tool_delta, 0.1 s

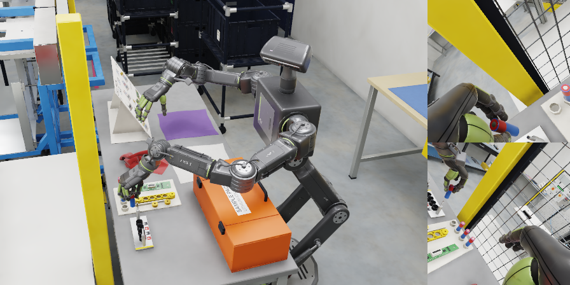R -213 986 1672, -13 98 -12, -70 -18 -69, 96, tips 15 -12 123, 21 106 124, 4 106 125, -13 107 122, -28 104 102. L -258 1112 1318, 1 100 0, 97 -1 25, 14, tips 15 -32 125, 24 -60 126, 6 -61 125, -10 -41 63, -21 -39 58. Base. Camera 1257, 2 55 83, 100 -3 0

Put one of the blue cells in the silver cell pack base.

R500500499500500500500t500500500i500500500m500500500r500500500l500500500 L475507499500500500498t500498500i500502499m500501500r500500501l500500501 B500500500
